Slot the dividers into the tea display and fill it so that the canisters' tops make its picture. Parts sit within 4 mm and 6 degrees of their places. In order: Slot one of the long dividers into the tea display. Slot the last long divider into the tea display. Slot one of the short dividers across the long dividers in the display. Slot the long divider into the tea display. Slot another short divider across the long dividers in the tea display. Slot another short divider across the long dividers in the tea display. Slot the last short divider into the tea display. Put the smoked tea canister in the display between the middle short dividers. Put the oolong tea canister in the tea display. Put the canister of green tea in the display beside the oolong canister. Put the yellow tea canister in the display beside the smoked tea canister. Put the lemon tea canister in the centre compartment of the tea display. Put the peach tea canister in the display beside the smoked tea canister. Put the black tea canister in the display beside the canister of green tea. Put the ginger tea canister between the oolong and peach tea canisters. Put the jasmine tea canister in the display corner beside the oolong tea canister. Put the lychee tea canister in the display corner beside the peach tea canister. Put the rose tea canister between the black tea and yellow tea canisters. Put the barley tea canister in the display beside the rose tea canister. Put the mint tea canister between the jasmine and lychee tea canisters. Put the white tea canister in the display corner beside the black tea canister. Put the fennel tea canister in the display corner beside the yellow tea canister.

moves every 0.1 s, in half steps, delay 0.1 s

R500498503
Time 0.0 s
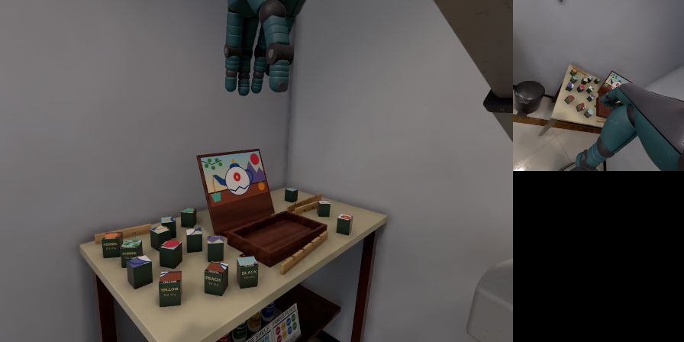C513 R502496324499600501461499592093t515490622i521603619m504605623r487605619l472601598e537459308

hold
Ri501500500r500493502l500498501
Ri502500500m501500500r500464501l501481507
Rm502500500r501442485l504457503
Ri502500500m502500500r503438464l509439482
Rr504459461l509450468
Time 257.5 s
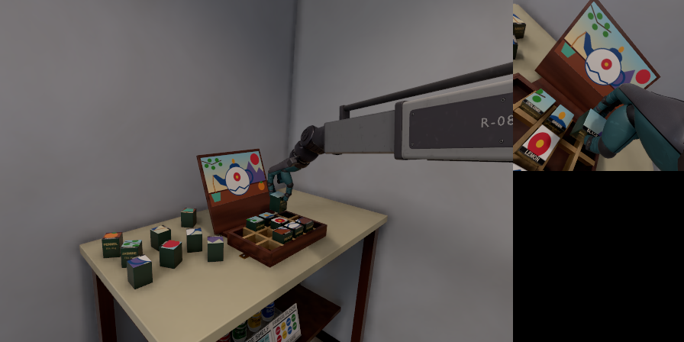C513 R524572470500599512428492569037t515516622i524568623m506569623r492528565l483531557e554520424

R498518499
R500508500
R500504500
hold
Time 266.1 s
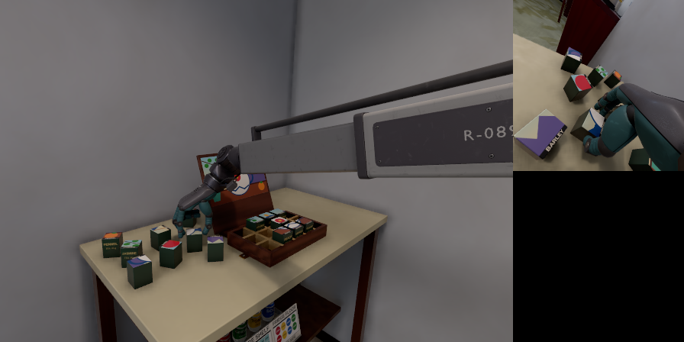C513 R462590434500600500404500472048t515515622i524581623m506574623r492531578l481532570e501534425

Rt500503500m500494500
Rt500499500i500496500m500499500
Ri500495500m500500499
Ri500494500
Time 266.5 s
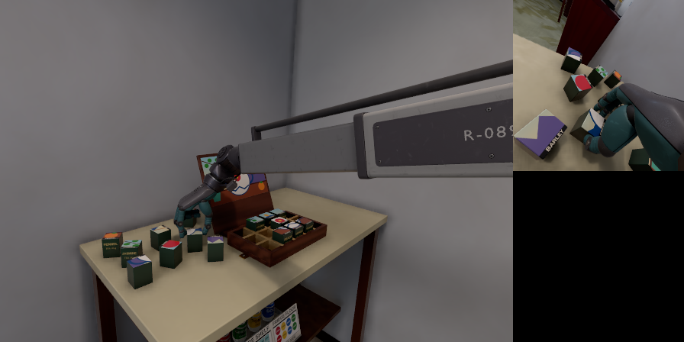C513 R462589434500600500404500472043t515516623i524577623m506570624r492531578l481532570e501534425

Ri500494500
Ri500494500
Ri500494500
Ri500493500
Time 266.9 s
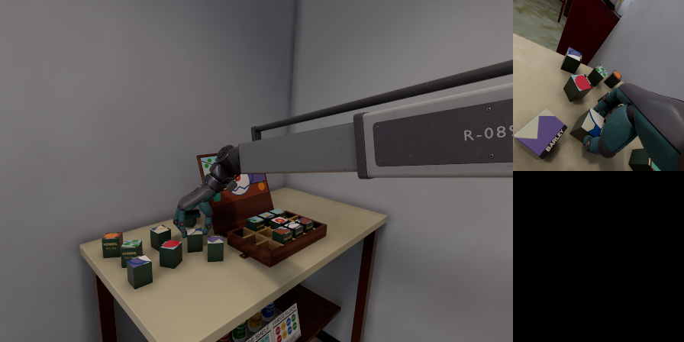C513 R462590434500600500404500472041t515515622i524570623m506570623r492531578l481532570e501534425

Rt500506499i500498499m500498499l501500500
Rt501512498i499497499m500496499r500499497l501499498
Rt501517497i499495499m500494499r500499496l502499496
Ri499493498r500499496
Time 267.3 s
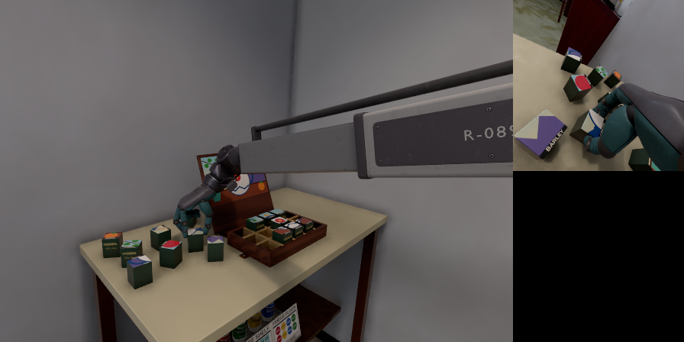C513 R462589434500600500404500472038t515515622i524569624m506569622r492531578l482532570e501534425

Ri499491498m500493498r500499496l502500496
Rr500499496l502500496
Rr500499496
Rt501515497r500499496l501499496
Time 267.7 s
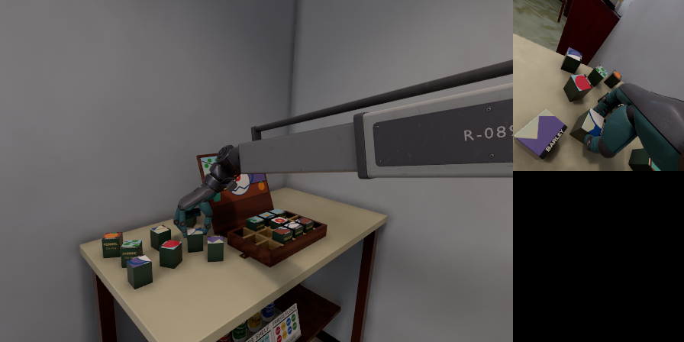C513 R462590434500600500404500472037t515517622i524568623m506569623r492530573l483531564e501534425

R502498501r500499496l500499496
R502490501t501514498i499492499r500499496
R502478501t501513498r500499496l500500497
R502456501i499493499m500494499r500499496
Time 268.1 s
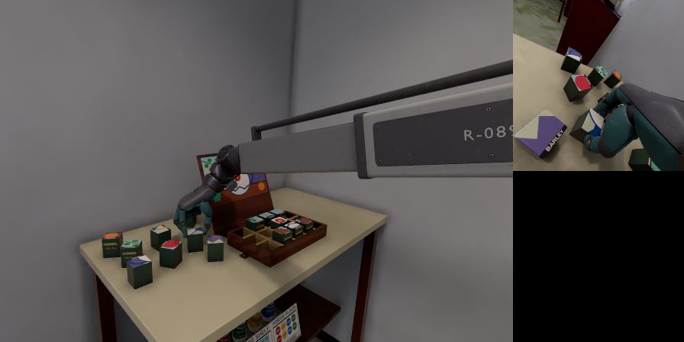C513 R462589434500600500404500472037t515516622i524568623m506569623r492528569l483530560e501534425

R503440500500504500500m500495499r500500496l500501498
R512436501500514500500t502513498
R522446504500526500500
R527460507500534500500t502512498r500501498
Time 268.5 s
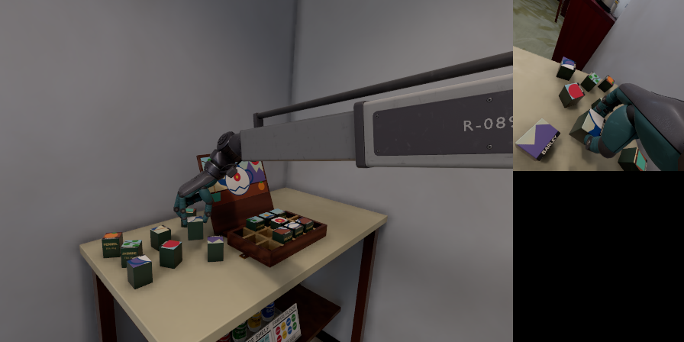C513 R462579434500600500403500476037t515516622i524568623m507569623r492528565l483531557e503525423

R528476506502538501500t501512498
R528486506502538501500
R529488504502540501500
R528488506502540501500
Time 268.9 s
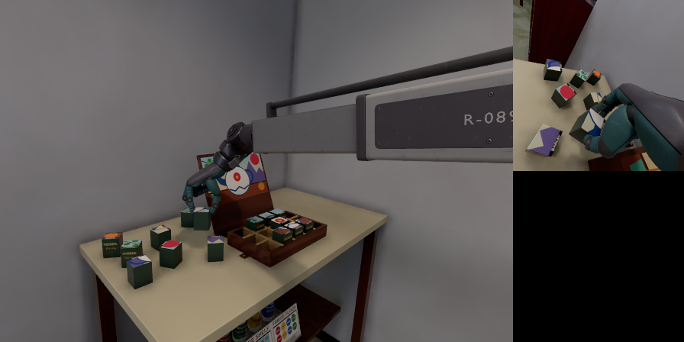C513 R468573435499600501400499502037t516516622i524568623m507569623r492529564l483531556e510519417

R528490506502538501500
R530492507502538501500
R529492504503538500500
R529492504503538500500
